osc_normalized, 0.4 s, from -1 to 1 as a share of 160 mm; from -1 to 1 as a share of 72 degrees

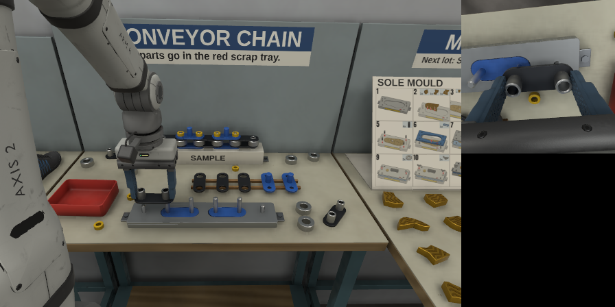R 420 -23 73, 0 0 -100, -1 100 0, 71. Camera -73 -183 457, 87 -1 -50, 0 -100 2

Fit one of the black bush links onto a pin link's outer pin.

[0.002, 0.000, -0.178, 0.000, 0.000, 0.000, -0.22]
